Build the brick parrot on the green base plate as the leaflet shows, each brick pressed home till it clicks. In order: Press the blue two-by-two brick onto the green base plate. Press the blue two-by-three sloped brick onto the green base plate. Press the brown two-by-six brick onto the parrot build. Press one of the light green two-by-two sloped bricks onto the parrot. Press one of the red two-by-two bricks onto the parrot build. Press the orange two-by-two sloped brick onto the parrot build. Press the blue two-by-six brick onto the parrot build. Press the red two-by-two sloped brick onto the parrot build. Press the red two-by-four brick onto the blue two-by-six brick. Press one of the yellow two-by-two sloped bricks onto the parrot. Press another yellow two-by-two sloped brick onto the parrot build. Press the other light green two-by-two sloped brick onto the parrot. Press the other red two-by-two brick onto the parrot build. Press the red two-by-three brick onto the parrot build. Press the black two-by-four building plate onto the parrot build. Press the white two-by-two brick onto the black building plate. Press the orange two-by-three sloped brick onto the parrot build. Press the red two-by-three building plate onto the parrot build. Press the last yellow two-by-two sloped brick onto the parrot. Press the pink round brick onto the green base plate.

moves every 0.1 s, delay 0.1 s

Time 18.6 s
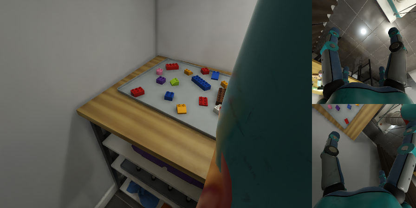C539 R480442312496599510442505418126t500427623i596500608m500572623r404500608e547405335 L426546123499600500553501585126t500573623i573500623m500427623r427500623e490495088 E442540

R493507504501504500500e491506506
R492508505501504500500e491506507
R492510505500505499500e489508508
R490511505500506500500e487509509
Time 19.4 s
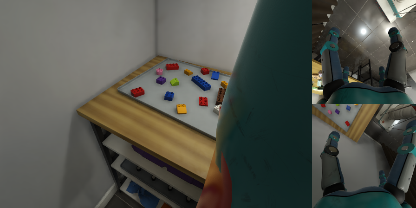C539 R472453317499599511430507429126t500427623i596500608m500572623r404500608e537413342 L426546123499600500553501585126t500573623i573500623m500427623r427500623e490495088 E442540

R487520507500509501500e484520513
R487522508499510501500e484522514
R487523508498511501500e486524514
R487525509498513502500e486527514
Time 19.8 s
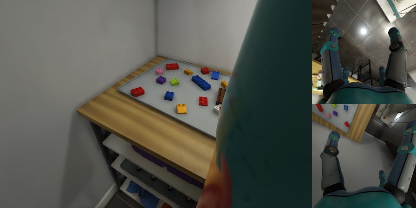C539 R467462320499599510420506440126t500427623i596500608m500572623r404500608e530422348 L426546123499600500553501585126t500573623i573500623m500427623r427500623e490495088 E442540

R488526509498513502500e487530514
R489527510497514502500e491533515 L500499501
R490529511496515503500e492535514
R491530511496516503500e494537513
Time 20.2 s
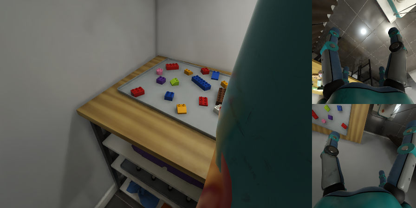C539 R462474324498600507410501457126t500427623i596500608m500572623r404500608e526436354 L425546123499600500553501585126t500573623i573500623m500427623r427500623e490495088 E442540

R492530511496518503500e495539512
R493531511495519503500e498540511
R495531512495520503500e502541510
R497533514495521502500e503543508
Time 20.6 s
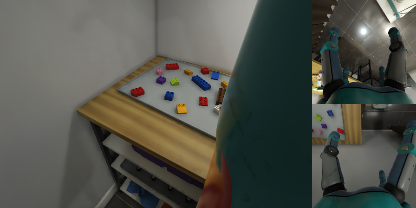C539 R458487329495600501402495483126t500427623i596500608m500572623r404500608e525453359 L425546123499600500553501585126t500573623i573500623m500427623r427500623e490495088 E442540

R500533515495522502500e508544507
R502533516494523502500e511543505 Le499500500
R505533516494524502500e515543503
R507534518495525501500e516540501
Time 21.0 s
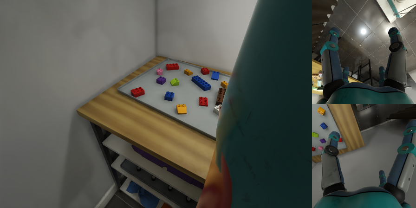C539 R458502335491599495402492517126t500427623i596500608m500572623r404500608e529471361 L425546123499600500553501585126t500573623i573500623m500427623r427500623e489495088 E442540

R510534519495526500500e519540499
R513533520495527500500e521539497
R516533520495527500500e524537495
R520533521496527499500e525535493
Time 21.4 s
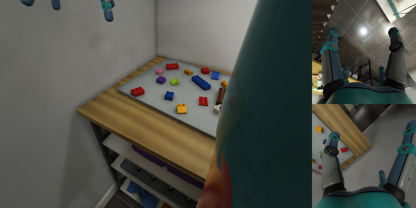C539 R463517344488599491416495554126t500427623i596500608m500572623r404500608e538488360 L425546123499600500553501585126t500573623i573500623m500427623r427500623e489495088 E442540

R523532521497527498500e527531492
R525531520497526497500e527528491
R527530520498526497500e528526489
R530529520499526497500e528524488
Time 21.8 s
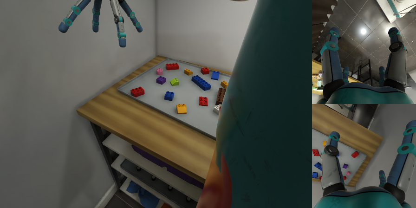C539 R473531353487599491444500583126t500427623i596500608m500572623r404500608e550501356 L425546123499600500553501585126t500573623i573500623m500427623r427500623e489495088 E442540

R531526519499525497500e528521488
R532525517499524496500e527518487
R533522516500522496500e526515487
R533520514500521496500e524513487 L500499499
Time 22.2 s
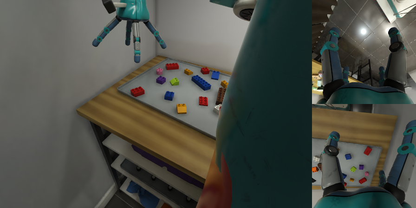C539 R486543361490599494478504597126t500427623i596500608m500572623r404500608e562509350 L425546123499600500553501585126t500573623i573500623m500427623r427500623e489495088 E442540

R532519512500520496500e523512487
R531516511501518496500e521509488
R529514510501516496500e519507489
R527512509501515496500e517505490
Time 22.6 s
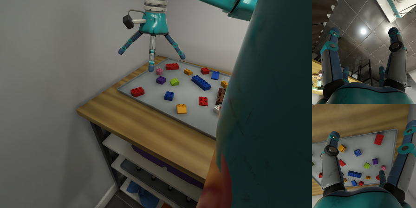C539 R500551366494600497506503600126t500427623i596500608m500572623r404500608e571513345 L425546123499600500553501585126t500573623i573500623m500427623r427500623e489495088 E442540

R525510508501513496500e515504491
R522507506501510497500e513503492
R518506504501508498500
R513504503501507498500
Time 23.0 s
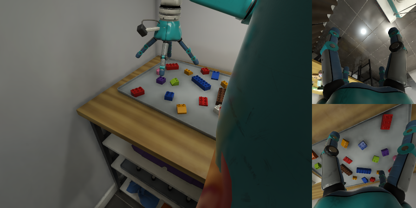C539 R510555369498600499524502597126t500427623i596500608m500572623r404500608e577514341 L425546123499600500553501585126t500573623i573500623m500427623r427500623e489495088 E442540

R509502502501505498500
R505500502
hold
R500499500
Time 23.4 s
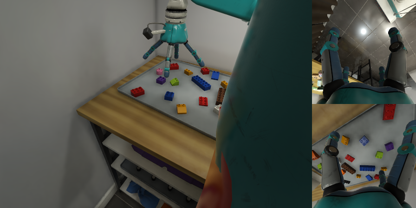C539 R514556370500600500530500595126t500427623i596500608m500572623r404500608e578514341 L425546123499600500553501585126t500573623i573500623m500427623r427500623e489495088 E442540

hold
hold
R500511500t500505500m500495500
R500523500t500512500m500488500
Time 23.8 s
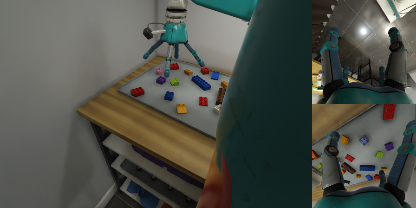C539 R513556370500600500530500595126t500428623i596500608m500572623r404500608e578514341 L425546123499600500553501585126t500573623i573500623m500427623r427500623e489495088 E442540

R500533499t500512500m500489500
R500535500t500510499m500490499
R501529500500501500500t500507500m500490500 L500499501
R501519500t500505500m500489500
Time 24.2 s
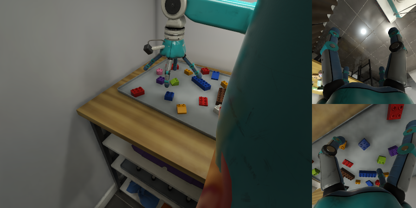C539 R513571370500600500530500595103t500442623i596500608m500558623r404500608e577519337 L425546123499600500553501585126t500573623i573500623m500427623r427500623e489495088 E442540

R500509500t500505500m500488500 L500499500
Rt500506500m500489500 L500499499
Rt500507500m500489500
Rt500508500m500488500
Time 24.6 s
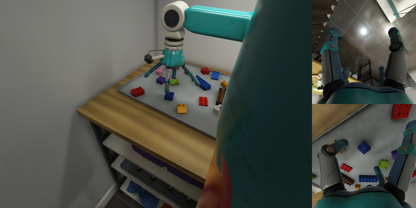C539 R514574370500600500530500595083t500449623i596500608m500545623r404500608e577520336 L425546123499600500553501585126t500573623i573500623m500427623r427500623e489495088 E442540

R500499500t500508500m500488500
Rt500508500m500489500
Rt500510500m500494500
Rt500512500m500496500
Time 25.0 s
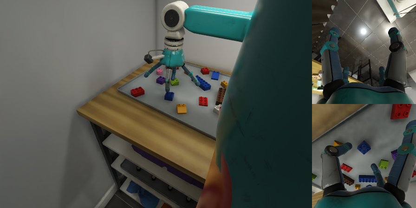C539 R513574370500600500531500595060t500459623i596500608m500532623r404500608e577520336 L425546123499600500553501585126t500573623i573500623m500427623r427500623e489495088 E442540

Rt500503499m500494498
Rt500512497i497500503m500480493r503500503
Rt500502499i501500500m500498499r499500500
R500505499t500511498i497500502m500490497r503500502
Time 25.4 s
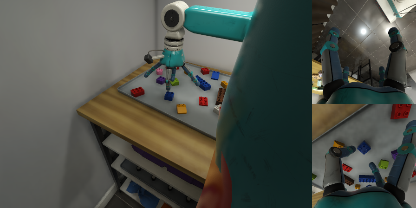C539 R513574370500600500531500595036t500470622i595500609m500520620r405500609e577520336 L425546123499600500553501585126t500573623i573500623m500427623r427500623e489495088 E442540

R499514499500501500500t500499501i501500499m500510503r499500499
R499522499i502500498r498500498
R499525499500501501500t500496502i502500498r498500498
R500521500i503500497m500505501r497500497
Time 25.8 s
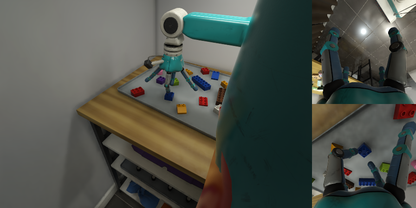C539 R513582370500600500532500595042t500471622i594500611m500526622r406500611e575523334 L425546123499600500553501585126t500573623i573500623m500427623r427500623e489495088 E442540

R500515500
R499507500i502500498r498500498
R500502500
R500500500
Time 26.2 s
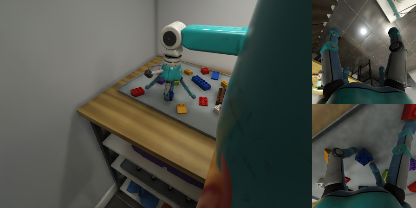C539 R513587370500600500532500595046t500470623i593500612m500529623r407500612e574525333 L425546123499600500553501585126t500573623i573500623m500427623r427500623e489495088 E442540

Ri502500498r498500498
hold
Ri504500496r496500496
Rt500503500m500498500
Rt500506500m500496500
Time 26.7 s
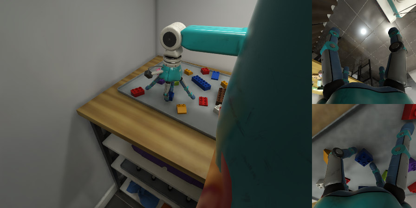C539 R513588370500600500532500595046t500470623i592500612m500530623r408500612e574525333 L425546123499600500553501585126t500573623i573500623m500427623r427500623e489495088 E442540

Rm500496500
Rt500506500m500496500
Rt500506500m500496500
Rt500506500m500496500
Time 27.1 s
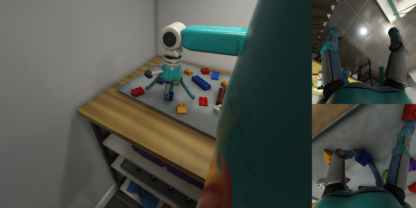C539 R513587370500600500532500595034t500477623i592500612m500525623r408500612e574525333 L425546123499600500553501585126t500573623i573500623m500427623r427500623e489495088 E442540

Rt500506500m500495500
Rt500502500m500498500
Rt500508496i503500497m500488495r497500497
Rt500517490i501500499m500475487r499500499
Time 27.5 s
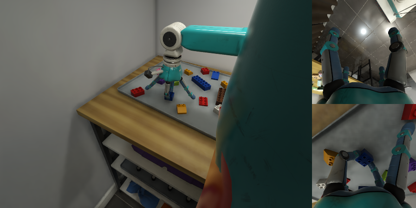C539 R513587370500600500532500595028t500482624i592500612m500523623r408500612e574525333 L425546123499600500553501585126t500573623i573500623m500427623r427500623e489495088 E442540

Rt500524484i498500501m500466477r502500501
R500491500i496500503r504500503
R500480499i496500503m500466478r504500503
R501466493500501500500t500522486
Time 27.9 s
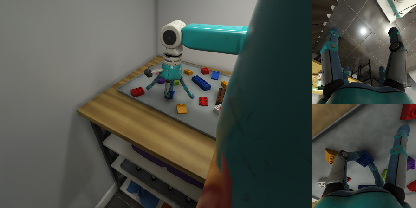C539 R513584370499600500532500595025t500484622i586500617m500522623r414500617e575524334 L425546123499600500553501585126t500573623i573500623m500427623r427500623e489495088 E442540

R502457484500503500500i499500500r501500500
R503466465500506500500
R504485447500508499500
R504502440500509499500
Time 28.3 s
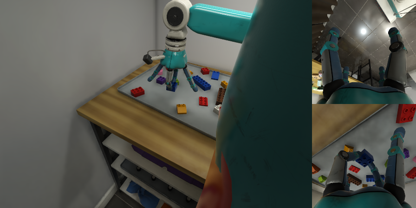C539 R514571356500600500539500592025t500484622i582500620m500522623r418500620e582523331 L425546123499600499553501585126t500573623i573500623m500427623r427500623e489495088 E442540

R504511444500509500500
R503514451499508500500
R502512461499507500500
R502509471499505500500
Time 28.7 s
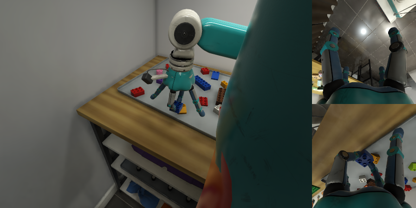C539 R515576335500600500550500587025t500484622i581500620m500522623r419500620e585530319 L425546123499600500553501585126t500573623i573500623m500427623r427500623e489495088 E442540

R502506481500503500500 L500499501
R501502490 L501499500
R500500496
hold
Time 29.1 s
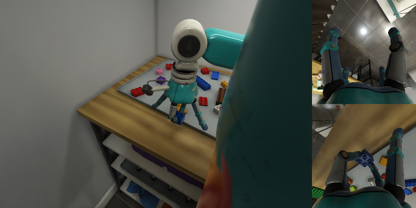C539 R516578329500600500553500585025t500484622i581500620m500522623r419500620e586531316 L426546123499600500553501585126t500573623i573500623m500427623r427500623e490495088 E442540

hold
L500499501 B499500500
R501499501 B494500501
B485500501
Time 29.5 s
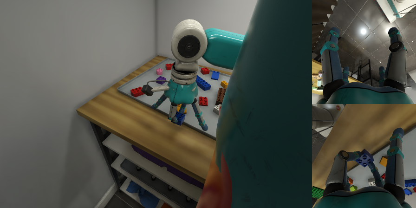C539 R516578329500600500552500585025t500484622i581500620m500522623r419500620e587531315 L426546123499600499553501585126t500573623i573500623m500427623r427500623e490495087 E442540

B476500501
R502498498t500521487m500465477 B467500502
B459500502
B451500503
